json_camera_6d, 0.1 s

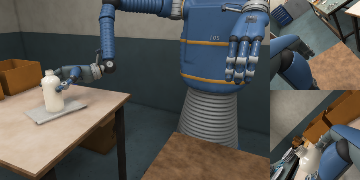R -397 -17 948, -46 56 -69, -88 -16 45, 76, tips 27 21 198, 37 123 200, 6 123 200, -22 122 194. L 389 -77 771, 2 93 37, 50 -33 80, 154, tips 26 17 196, 37 -167 198, 7 -168 200, -22 -169 194. Camera 1209, -2 -93 -37
{"right": {"position": [-0.397, -0.017, 0.948], "rotation": [-0.138, -0.811, -0.568, -0.879, -0.164, 0.448], "gripper": 0.076, "thumb": [0.027, 0.021, 0.198], "index": [0.037, 0.123, 0.200], "middle": [0.006, 0.123, 0.200], "ring": [-0.022, 0.122, 0.194]}, "left": {"position": [0.389, -0.077, 0.771], "rotation": [-0.864, -0.171, 0.474, 0.503, -0.331, 0.798], "gripper": 0.154, "thumb": [0.026, 0.017, 0.196], "index": [0.037, -0.167, 0.198], "middle": [0.007, -0.168, 0.200], "ring": [-0.022, -0.169, 0.194]}}

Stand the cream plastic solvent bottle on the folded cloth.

{"right": {"position": [-0.397, -0.016, 0.949], "rotation": [-0.144, -0.810, -0.568, -0.879, -0.159, 0.450], "gripper": 0.080, "thumb": [0.027, 0.019, 0.198], "index": [0.037, 0.126, 0.200], "middle": [0.006, 0.126, 0.200], "ring": [-0.022, 0.125, 0.193]}, "left": {"position": [0.389, -0.077, 0.771], "rotation": [-0.864, -0.171, 0.474, 0.504, -0.331, 0.798], "gripper": 0.154, "thumb": [0.026, 0.017, 0.196], "index": [0.037, -0.167, 0.198], "middle": [0.007, -0.168, 0.200], "ring": [-0.022, -0.169, 0.194]}}
